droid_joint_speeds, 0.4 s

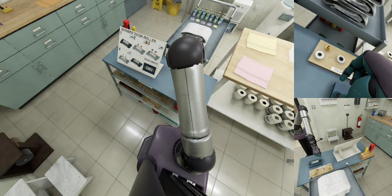R joints -41 49 -35 95 58 13 -12, 628 154 916, -1 18 -98, 97 -25 -5, 12, tips 15 28 124, 15 66 125, 6 43 74, -10 40 66, -21 39 60. Torso joints 716. Base. Camera 0 180 1580, 41 17 -90, 39 -92 0

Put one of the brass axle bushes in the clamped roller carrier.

[0.99, 0.07, 1.27, 0.00, -0.34, -1.15, 0.71, 0.87, 0.000, 0.000, 0.000, 0.000, 0.000, 0.000, 0.000, 0.000, 0.000, 0.000, 0.000, 0.000, 0.000, 0.000, 0.000, 0.001, 0.000, 0.000, 0.000]
